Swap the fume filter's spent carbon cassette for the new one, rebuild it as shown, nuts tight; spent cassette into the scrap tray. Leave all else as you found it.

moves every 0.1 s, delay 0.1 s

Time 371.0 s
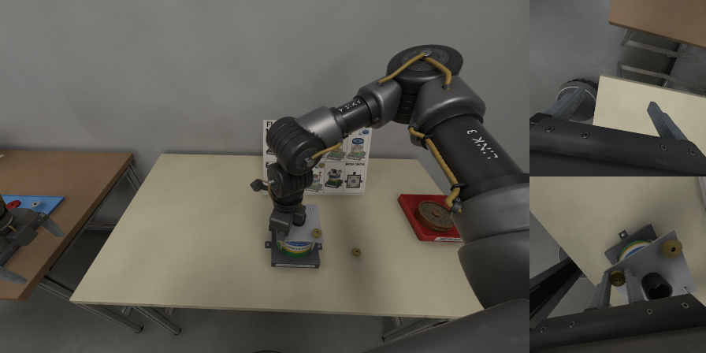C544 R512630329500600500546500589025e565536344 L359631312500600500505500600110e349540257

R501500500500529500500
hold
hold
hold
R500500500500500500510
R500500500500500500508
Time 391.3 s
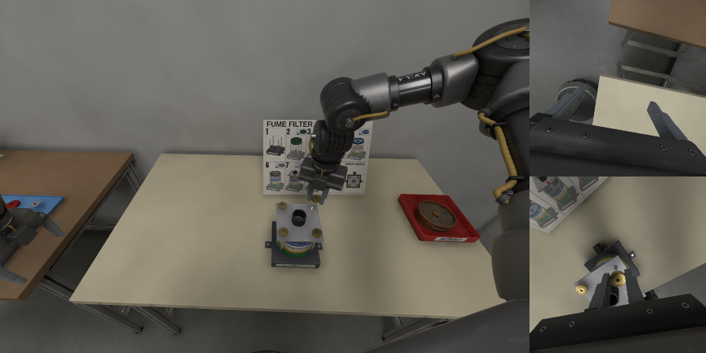C544 R536621350500600500594500465025e591526337 L359631312500600500505500600110e349540257

R500509501500494500500
R500506500
R500503500
R500502499
hold
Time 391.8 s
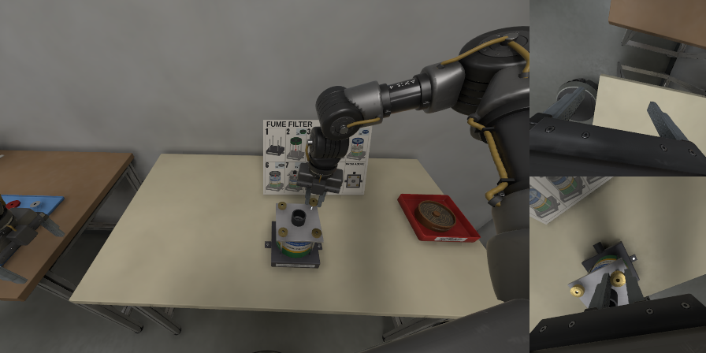C544 R536625351500600500596500473025e589529338 L359630312500600500505500600110e349540256

hold
hold
R500504500
R500508500500499501500
R500512500
R500511500
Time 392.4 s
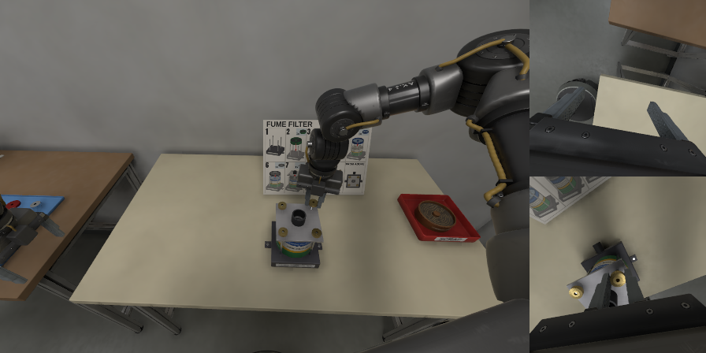C544 R536627351500600500596500473025e589530339 L359630312500600500505500600110e349540257

R500507500
hold
hold
hold
R500501500500525500500
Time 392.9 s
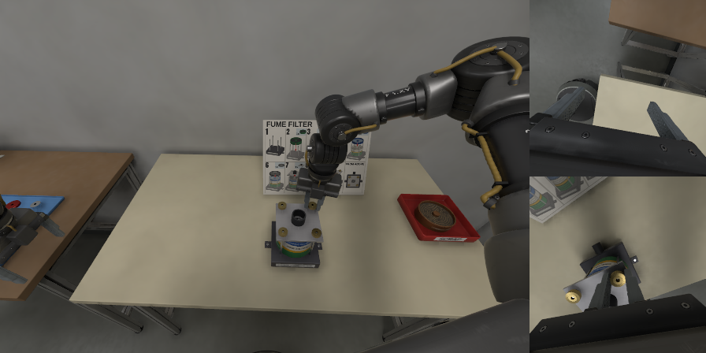C544 R536629351499600500596500474025e589532339 L359630312500600500505500600110e348540257

R500501500500549499500
R500501500500564499500e502504501
R500501500500566500500
R500501500500566500500
R500501500500566500500
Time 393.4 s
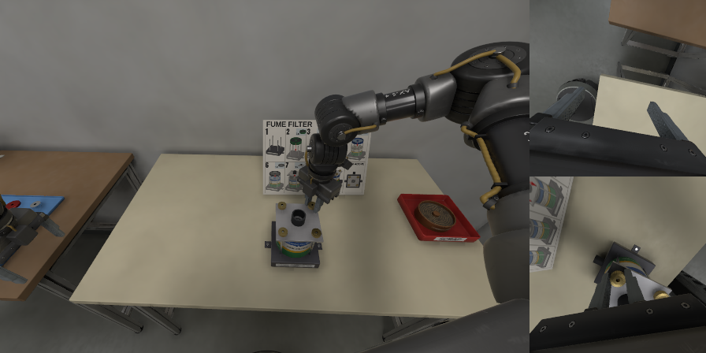C544 R536629351500600500554500416025e590534339 L358630312500600500505500600110e348540257

R500501500500566500500e500507501
R500501500500566500500
R500501501500566500500
R500501501500566500500e497497500
R500501501500566500500e495494500
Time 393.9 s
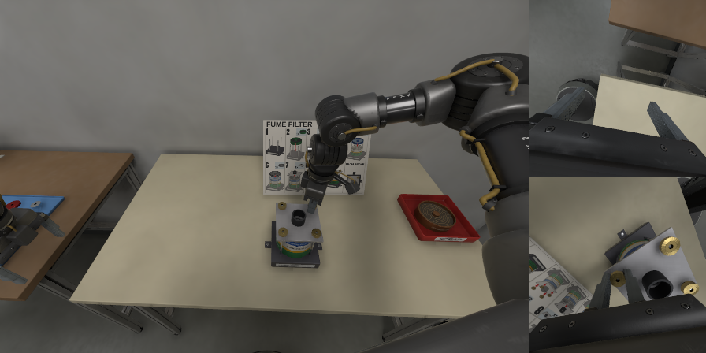C544 R536629351500600500449500414025e591538340 L359631312500600500505500600110e348540257

R500501501500566500500
R500501501500565500500
R500501501500566500500e502503500
R500501501500565500500e497496500
R500501501500566500500e497495500
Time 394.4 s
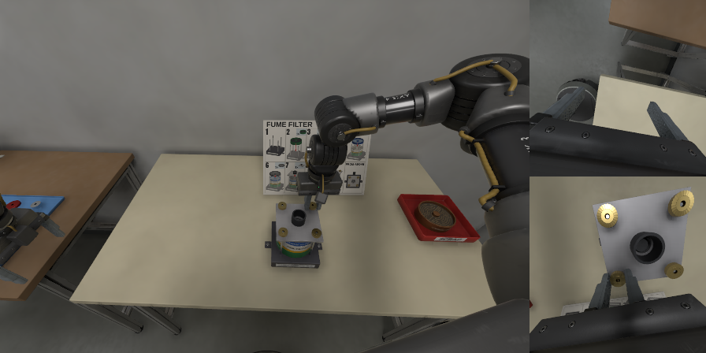C544 R536629350500600500400500506025e591538340 L359631312500600500505500600110e348540257

R501501501500566500500
R501501501500566500500e503503500
R501501501500566500500
R501501501500565500500e498498500
R501501501500566500500e499496500
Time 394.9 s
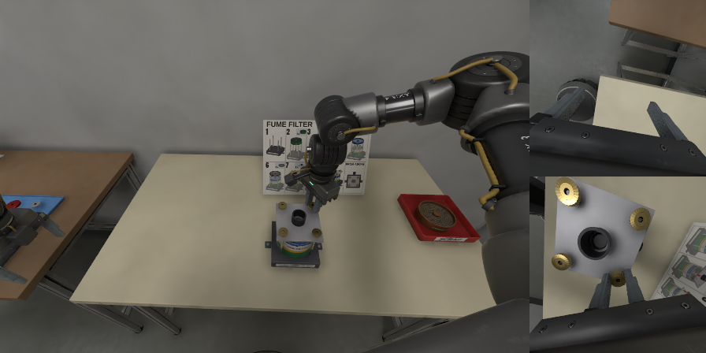C544 R536629351500600500461500592025e591537340 L359631312500600500505500600110e349540257

R501501501500565500500
R501501501500565500500e502504500
R501501500500566500500
R501501500500566500500
R501501500500562500500e498497500
